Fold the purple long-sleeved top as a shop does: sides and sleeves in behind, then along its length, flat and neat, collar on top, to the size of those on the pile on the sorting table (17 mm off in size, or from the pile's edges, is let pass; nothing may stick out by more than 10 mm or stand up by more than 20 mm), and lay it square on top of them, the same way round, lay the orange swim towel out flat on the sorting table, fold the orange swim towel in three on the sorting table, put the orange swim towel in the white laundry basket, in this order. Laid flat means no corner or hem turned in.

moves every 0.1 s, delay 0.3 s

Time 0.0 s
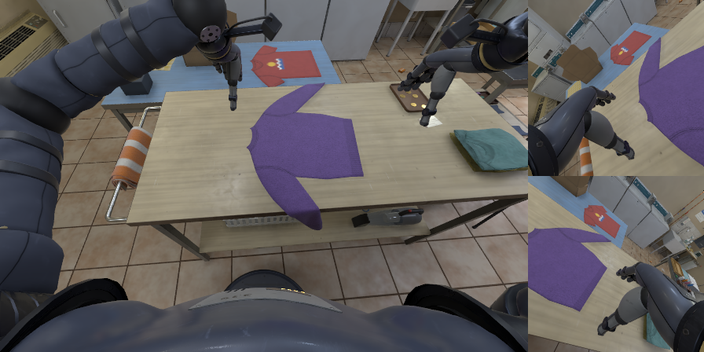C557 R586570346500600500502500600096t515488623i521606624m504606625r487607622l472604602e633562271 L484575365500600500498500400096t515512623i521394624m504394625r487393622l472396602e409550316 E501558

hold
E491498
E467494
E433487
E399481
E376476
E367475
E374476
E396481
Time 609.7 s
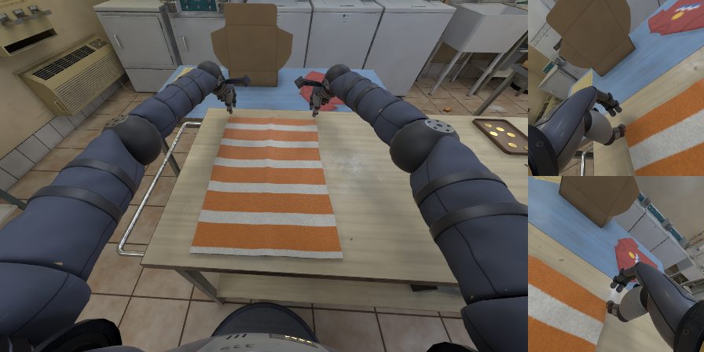C550 R551607425500599513506487599023t516529623i524568625m506567624r490540565l479539559e570557316 L469606430501599514493514401023t516471624i523432625m506433625r490460565l479461559e441559323 E503550

hold
hold
R500500500
R500502500 L500501500
R500503500 L500503500
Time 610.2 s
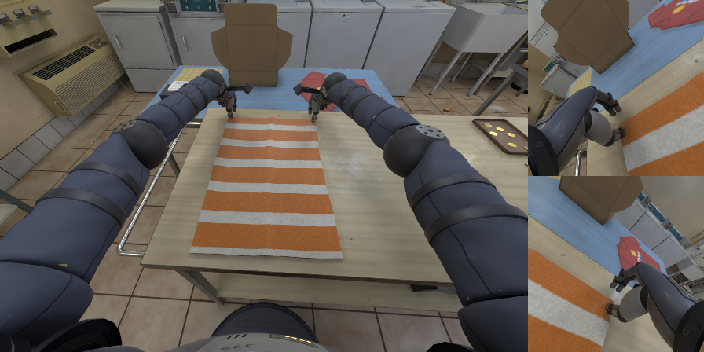C550 R551611425500599514506486599028t515525624i524568626m506568625r490540566l478539560e569559316 L470610430500599514494514401027t515474624i523432625m506432625r490460566l479461560e443561323 E503550

R500503500 L500504500
R500503499 L500504500
R499504499 L500503499
L500503499
R500502500 L500502500
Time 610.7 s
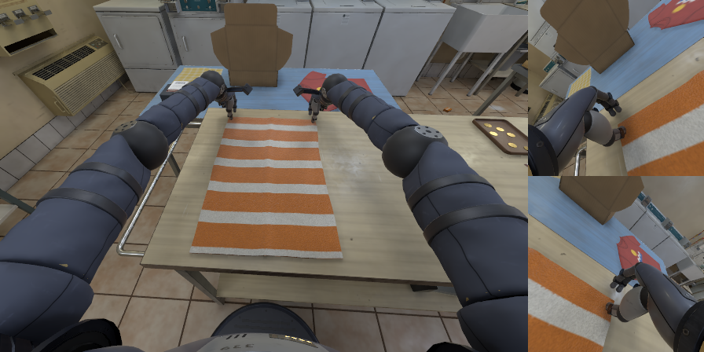C550 R551612425500599514506486599028t515525624i524568626m506568625r490540566l478539560e568560316 L469612430500599514494514401027t515474624i523432625m506432625r490460566l479461560e444562323 E503550

hold
Lt500502501
Rt500499500
hold
R500503501t500498500 L500503501
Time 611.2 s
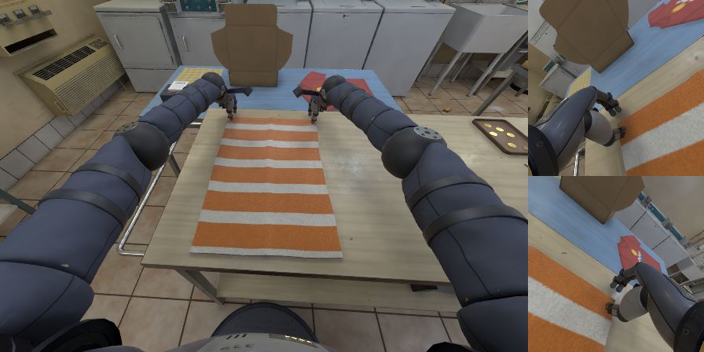C550 R551612425500599514506486599027t515526624i524568626m506568625r490540566l478539560e568560317 L469612430500599514494514401027t515474624i523432625m506432625r490460566l479461560e444562323 E503550

hold
Lt500502500
Rt500498501 Lt500503500
hold
hold
L500503500
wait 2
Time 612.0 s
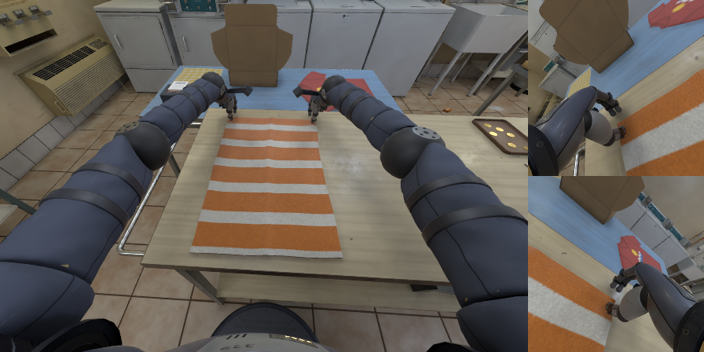C550 R551612425500599514506486599028t515526624i524568626m506568625r490540566l478539560e568560317 L469612431500599514494514401027t515474624i523432625m506432625r490460566l479461560e444562324 E503550

R500504500 L500504501t501504501
R500505500 L500505501
R501506501 L500506501
R500507501 L500507501
Rt500497500 L500508501
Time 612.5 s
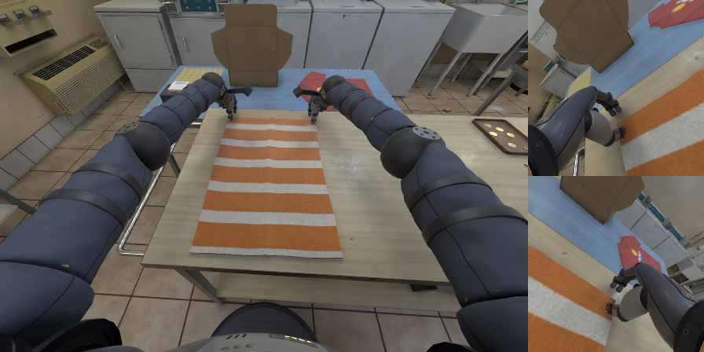C550 R551612425500599514506486599027t515526624i524568626m506568625r490540566l478539560e568560317 L469612431500599514494514401027t515474624i523432625m506432625r490460566l479461560e444562324 E503550

R501508501
L500509501t500505501
Rt501496501
Rt501495501
Lt500506501
Lt500507502
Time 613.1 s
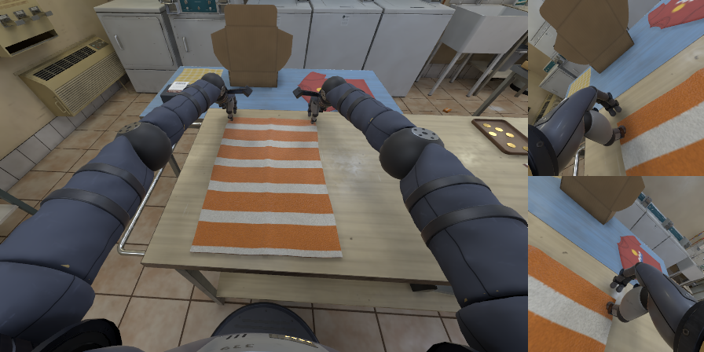C550 R551613425500599514506486599026t515527624i524568626m506568625r490540566l478539560e567561317 L469612431500599514494514401026t515473624i523432625m506432625r490460566l479461560e445562324 E503550

Rt501494502
hold
Lt500508501
L500509501
R500506499499500500500t501493501 L500507499499500500500
R500505495498500500500 L500505496498500500500t501509501
R500505494497500500500 L500505494497500500500
R500505493496501500500t501492501 L499506493496500500500t501509501
R499505493496500500500 L499506492496500500500
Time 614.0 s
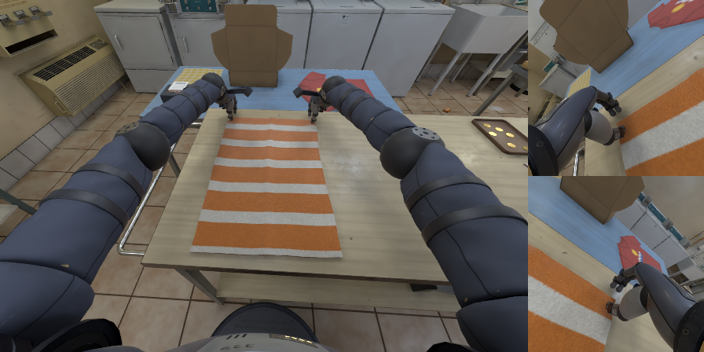C550 R551612425500599514506486599026t515527625i524568626m506568625r490540566l478539560e568560317 L470612430501599514494514401026t515473624i523432625m506432625r490460566l479461560e444562324 E503550

R500505493496500500500 L499506493496500500500
R501504493496500500500t500493501 L499506493495500500500
R500505494495500500500t499494500 L500505493495500500500
R500505494495500500500 L500505493495500501500t499507501
R500504493495500500500 L499505494495500501500t499506501
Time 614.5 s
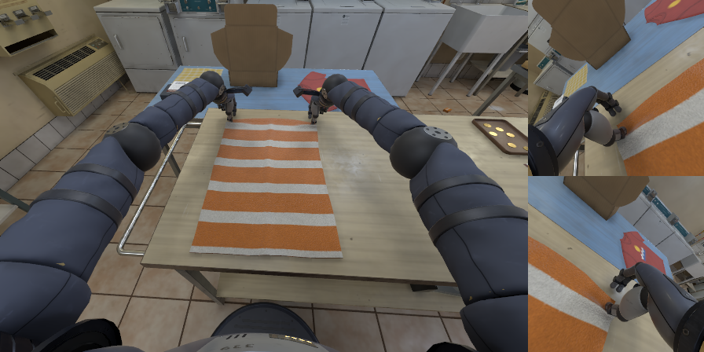C550 R551613421500600508506492600028t516525625i524569626m506568625r490540566l478539560e572560316 L469613426500600508494508401029t516476624i523432625m506432625r490460566l479461560e439562323 E503550

R501503493495500500500t499496501 L499505494495500500500t499505501
R501503494495500500500 L500504493495500500500t499504501
R500503494495500500500t499498501 L499504493495500500500t500503501
R500503494495500500500 L499504494495500501500t500502500
R500502496496500500500t499499500 Lt500501500
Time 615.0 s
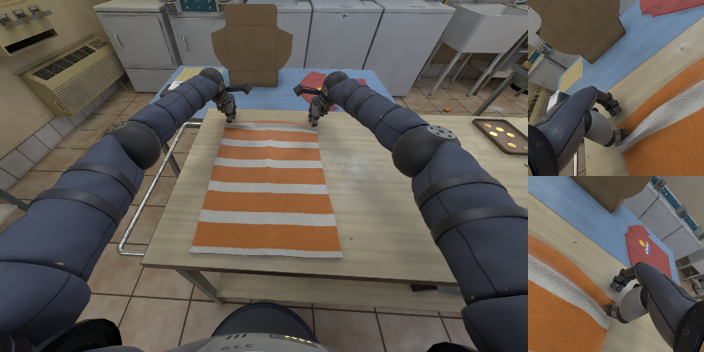C550 R551613417499600499506501600031t515522624i524569626m506568625r490540566l478539560e572559316 L469613422500600499494499400031t515478625i523432625m506432625r490460566l479461560e440561323 E503550

L501503499498500500500t499500500
Rt499500500i500499500
Rt500501500 Lt500499500i501500501
Ri500498500 Lt500498500
Rt500502500
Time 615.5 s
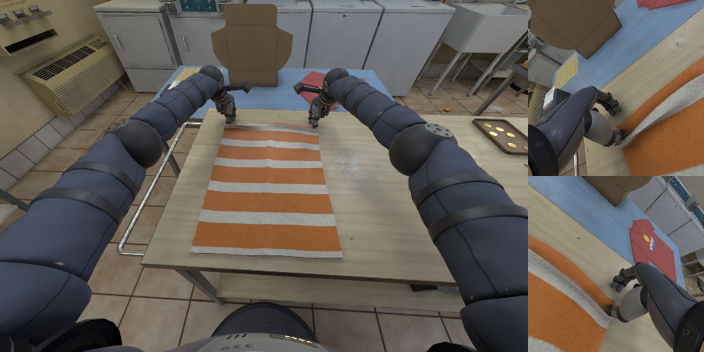C550 R550613414499600492506508600031t515522625i524569626m506568625r490540566l478539560e571558316 L469613420499600493494493400031t515478625i523432625m506432625r490460566l479461560e441560324 E503550

Rt500502499 L500504499t500498499
Ri500499499 Lt500498499
Rt500502499
Lt500498500
Rt500503500i500497500m500496500 L500504500500500500500t500496500i500505500m500504500
R500502499501500500500t500504500m500495500 L500504498501500500500t500495500i500506500m500505500
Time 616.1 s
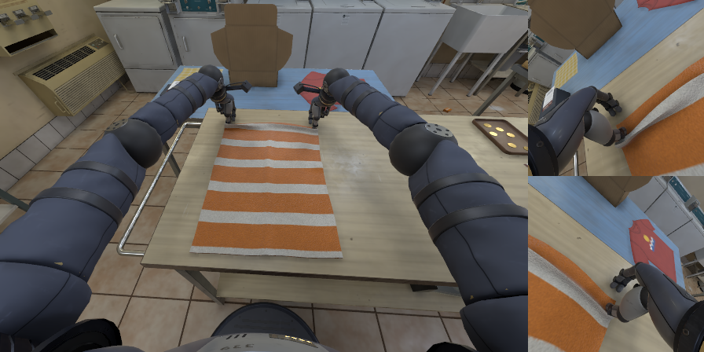C550 R550613414499600492506508600028t515524624i524568625m506568625r490540566l478539560e571558316 L469613420500600493494493400029t515476624i524432626m506432625r490460566l479461560e441560324 E503550

R500502497502500500500 L500504496502500500500t500495500i500506500m500505500
R501502496502500500500t500504500i500497500m500495500 L500504496t500496500i500507499m500505500
R501502497i500497500m500495500 L500504496t500496500i500507499m500505500
R501502498t500502501i500497501m500495500 L500503497t500497500i500506500m500505500
R500502497t500502501i500497501m500495500 L500503497t500497500i500504500m500505500
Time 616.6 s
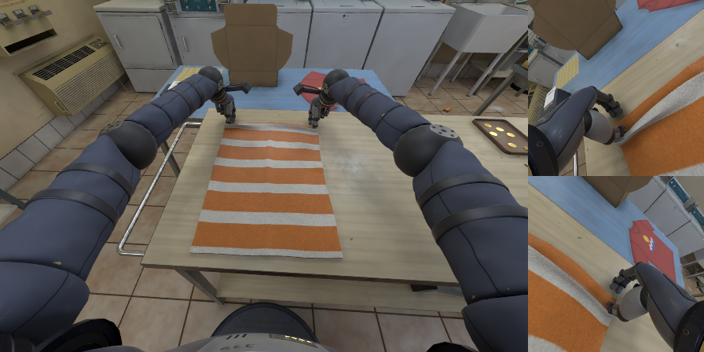C550 R550613413499600494506506600021t515528624i524565625m506564625r490540566l478539560e574559316 L469613419500600495494495400020t515471624i524436626m506436625r490460566l479461560e437562323 E503550

R500502497t500502500i500496500m500495500 L500504497t500497500i500505500m500505500
R501502497t500503500i500494499m500495500 L500503496t500497501i500506500m500505500
R500502497t500503501i500494500m500495500 L499503496t500497501m500506500
R500502497t500502501i500495500m500494500 L499504497t501496501i499507499m500506500
Rt500503501i500494500m500494500 Lt500495500i499507498m500506499
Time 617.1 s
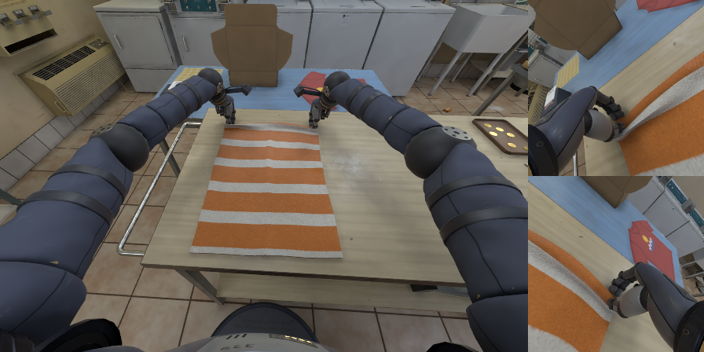C550 R550613412499600495506505600009t515535624i524560626m506557625r490540566l478539560e578559315 L469613417500600495494495400006t515465624i524444626m506443626r490460566l479461560e434562323 E503550

Rt500505500i500493499m500493499 Lt500494500m500507499
Rt500506500i500493499 Lt500493500
Rt500508499i499494498m500497498 Lt500495499i499500500m500503498
Rt501514495i498495498m499491495r500500499l500500499 L499504500t501486495i498505498m499507496r500500498l500500499
Rt502524490i497491496m498485492r500500497l501500497 Lt503474490i496512495m498512493r500500497l501500497
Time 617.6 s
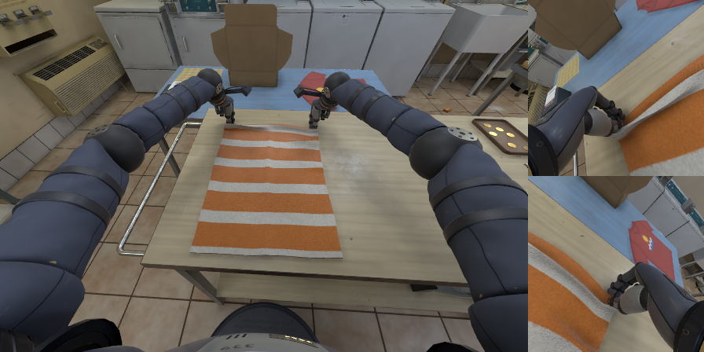C550 R550613411499600495506505600000t515538625i524553626m506552627r490540566l478539560e580559315 L469613416500600495494495400000t515460625i524452625m507449627r490460566l479461560e432563322 E503550

Rt503532484i496489494m497481489 Lt504468485i495515493m497516491
R501503501t503531485i496489495r500500497l501501497 Li494513494r500500497l501499497
Rr500500497l501500497 Lm498514492r500500497l501500497
Lt503471486r500500497
Rr500500497l500500498 Lr500500497l500500498
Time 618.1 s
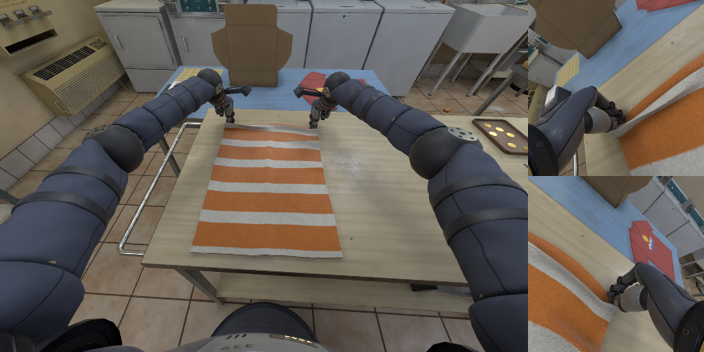C550 R550613411499600495506505600000t515541625i524547624m507551627r490540564l479539558e580559315 L469613416500600495494495400000t516456625i526453625m507453625r490460564l479461558e431563322 E503550

Rr500501497l500500498 Lr500500497l500500498
Rl500500498 Ll500500498
R501500501r500501497l500501498 L500500501r500499498l500499498
R501496501 L500496501
R501492501r500501498l500501499 L500493502r499499498
